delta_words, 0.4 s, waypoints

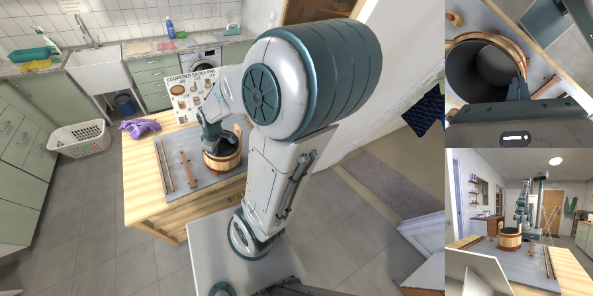R -36 529 401, 2 100 7, -35 7 -93, 3. Base. Head -18 51. Camera 1548, 0 78 63, 100 0 0

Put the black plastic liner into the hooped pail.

R up 1 open 11 B500500500
